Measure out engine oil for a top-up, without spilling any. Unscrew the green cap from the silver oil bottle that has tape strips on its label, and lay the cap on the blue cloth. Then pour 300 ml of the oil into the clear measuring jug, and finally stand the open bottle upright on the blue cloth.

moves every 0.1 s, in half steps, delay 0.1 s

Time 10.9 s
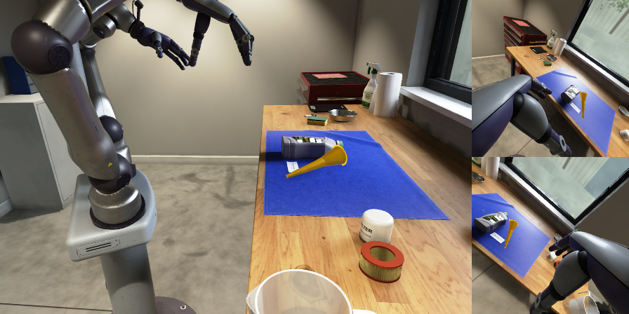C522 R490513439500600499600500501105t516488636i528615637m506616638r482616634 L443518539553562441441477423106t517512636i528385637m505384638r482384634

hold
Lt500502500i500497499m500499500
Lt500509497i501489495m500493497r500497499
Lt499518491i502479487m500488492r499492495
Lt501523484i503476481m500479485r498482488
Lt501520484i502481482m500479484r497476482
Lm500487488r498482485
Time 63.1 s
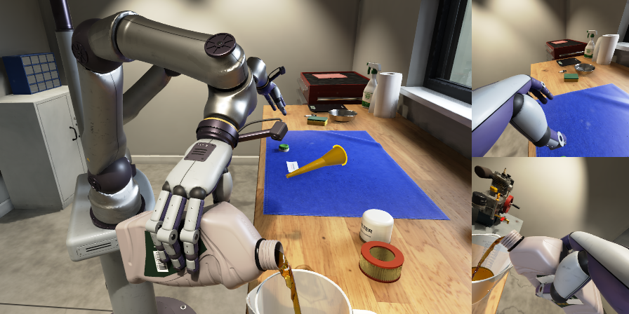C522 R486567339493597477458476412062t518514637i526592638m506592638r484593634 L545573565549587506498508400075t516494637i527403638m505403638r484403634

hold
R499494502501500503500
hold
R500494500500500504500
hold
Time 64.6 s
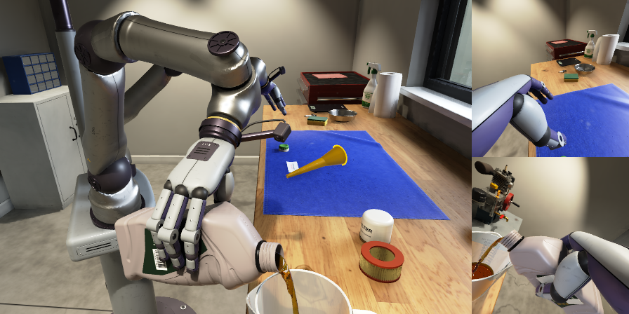C522 R486566339491597478459476412062t518514637i526592638m505592638r484593634 L545573565549587506498508400075t516494637i527403638m505403638r484403634

R499496502501500503500
hold
R502496501
R502496501500500504500
R500496500
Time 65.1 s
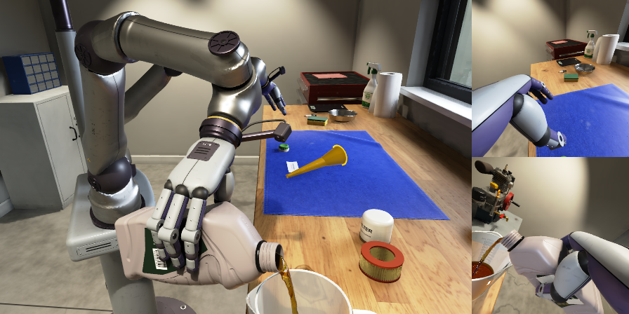C522 R486566339489597478459476412062t518514637i526592638m505592638r484593634 L545573565549587506498508400075t516494637i527403638m505403638r484403634

hold
hold
hold
R500494500501500503500
hold
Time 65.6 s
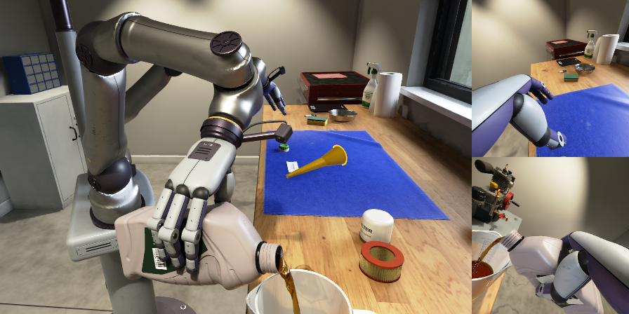C522 R486566339489597478459475412062t518514637i526592638m506592638r484593634 L545573565549587506498508400075t516494637i527403638m505403638r484403634

hold
hold
hold
hold
hold
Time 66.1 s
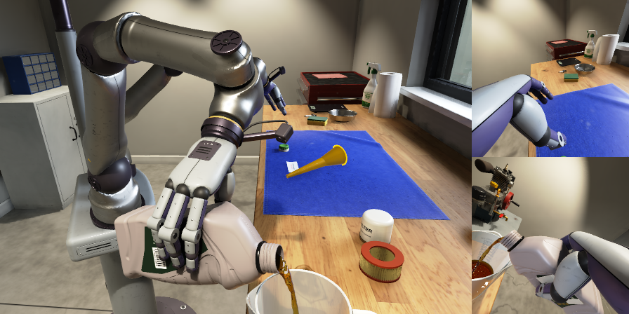C522 R486566339488597478460475412062t518514637i526592638m506592638r484593634 L545573565549587506498508400075t516494637i527403638m505403638r484403634

hold
R501496503501500503500
hold
hold
hold
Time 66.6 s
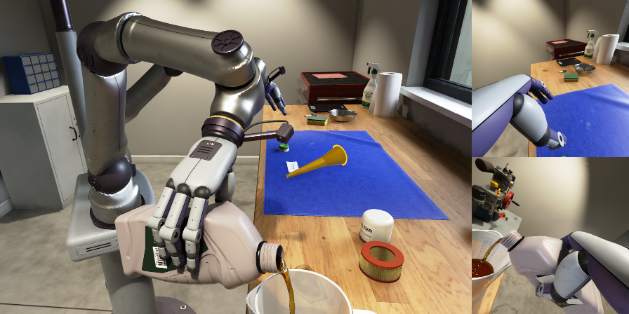C522 R487566339488597479460476412062t518514637i526592638m505592638r484593634 L545573565549587506498508400075t516494637i527403638m505403638r484403634

hold
hold
hold
hold
hold
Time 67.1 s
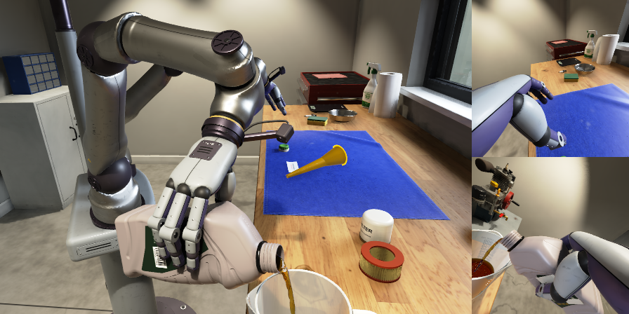C522 R487566339488597479460476412062t518514637i526592638m505592638r484593634 L545573565549587506498508400075t516494637i527403638m506403638r484403634

R500496500501500503500
hold
hold
hold
hold
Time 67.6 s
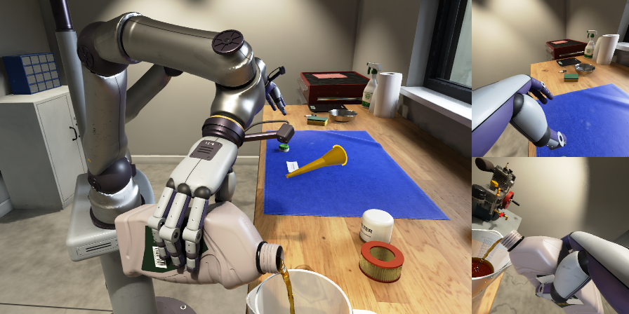C522 R487566339487597479460476412062t518514637i526592638m506592638r484593634 L545573565549587506498508400075t516494637i527403638m506403638r484403634

hold
hold
hold
hold
hold
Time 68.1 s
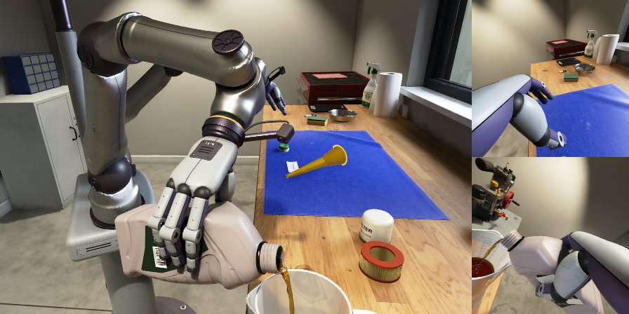C522 R487566339487597479460476412062t518514637i526592638m505592638r484593634 L545573565549587506498508400075t516494637i527403638m505403638r484403634

hold
hold
hold
hold
hold
